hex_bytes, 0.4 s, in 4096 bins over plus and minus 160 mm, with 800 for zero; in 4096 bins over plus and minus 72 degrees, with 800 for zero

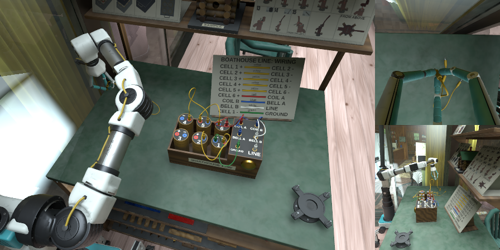R -422 831 903, -3 96 27, 74 -16 66, 8, tips 0 -11 199, 9 4 200, -9 5 200. Base. Camera 992, -3 78 62, 100 3 0

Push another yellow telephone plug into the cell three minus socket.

87285460F800800800FFF800800800800800800800800800800800800
